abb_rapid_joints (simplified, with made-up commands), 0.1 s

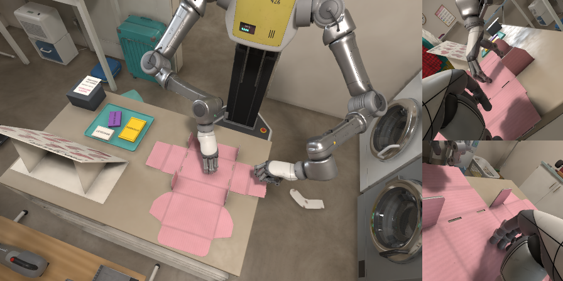R joints 41 31 -62 105 23 -67 49, 613 -24 18, 1 0 -100, 88 48 1, 80, tips 11 2 134, 25 98 136, 6 99 135, -11 100 131. L joints 35 48 -35 94 98 -60 -63, 633 203 42, 16 -24 -96, -2 97 -24, 26, tips 15 -21 122, 17 -80 124, 7 -47 80, -11 -43 72. Torso joints 764. Base. Camera 1080 91 896, -53 -14 -84, -32 94 5
T_ROB_R: MoveAbsJ [41.1,30.9,-62.3,105.3,22.8,-67.0,48.9], v10, fine, tool0;
T_ROB_R: g_MoveTo 80.3;
T_ROB_R: Set_thumb [10.7,2.0,133.7];
T_ROB_R: Set_index [24.5,98.4,135.6];
T_ROB_R: Set_middle [6.2,98.6,134.6];
T_ROB_R: Set_ring [-11.4,99.9,131.2];
T_ROB_L: MoveAbsJ [34.8,48.1,-35.1,93.7,97.7,-60.1,-63.5], v10, fine, tool0;
T_ROB_L: g_MoveTo 26.1;
T_ROB_L: Set_thumb [14.9,-21.4,121.9];
T_ROB_L: Set_index [16.9,-80.4,123.7];
T_ROB_L: Set_middle [6.7,-47.1,80.3];
T_ROB_L: Set_ring [-10.6,-43.4,71.7];
Set_torso [764.2];
Set_base [0.0,0.0,0.0];

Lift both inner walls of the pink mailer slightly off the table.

T_ROB_R: MoveAbsJ [40.5,30.7,-62.6,104.5,22.6,-66.2,48.8], v80, fine, tool0;
T_ROB_R: g_MoveTo 80.0;
T_ROB_R: Set_thumb [10.7,3.4,133.8];
T_ROB_R: Set_index [25.5,99.4,135.6];
T_ROB_R: Set_middle [7.2,99.6,135.6];
T_ROB_R: Set_ring [-11.4,100.0,131.2];
T_ROB_L: MoveAbsJ [34.3,47.1,-35.9,90.6,98.4,-59.8,-67.0], v200, fine, tool0;
T_ROB_L: Set_thumb [15.5,-22.0,121.9];
T_ROB_L: Set_index [16.9,-80.5,123.7];
T_ROB_L: Set_middle [6.7,-47.4,80.1];
T_ROB_L: Set_ring [-10.6,-44.2,71.2];
Set_torso [762.8];
Set_base [0.0,-0.2,0.0];
